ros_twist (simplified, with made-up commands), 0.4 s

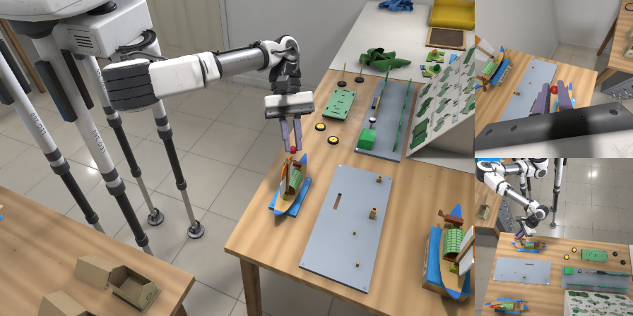R 719 -84 235, 35 -62 -71, -87 -48 -1, 15. Base. Camera 874 -643 744, -35 64 -68, 91 41 -8

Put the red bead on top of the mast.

twist: {linear: {x: -0.019, y: -0.016, z: -0.050}, angular: {x: 0.00, y: 0.00, z: 0.00}}
gripper: {position: 0.000}
cmd_vel: {linear: {x: 0.000, y: 0.000}, angular: {z: 0.000}}
